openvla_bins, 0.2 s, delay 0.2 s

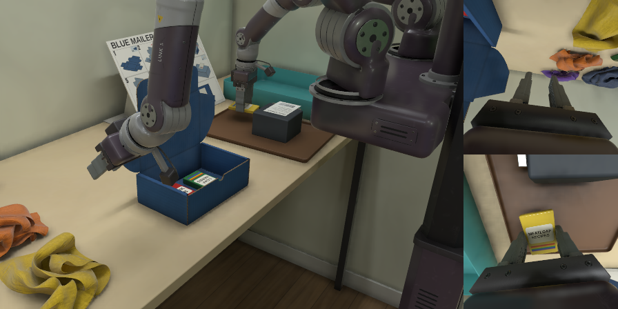R 40 -164 1577, -5 90 44, -38 39 -84, 57. L -242 23 906, -62 40 68, -60 32 -73, 36. Base. Camera 586, 4 -90 -43

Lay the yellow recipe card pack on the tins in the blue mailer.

129 114 121 128 128 128 139 128 128 128 128 128 128 98 128 128 128
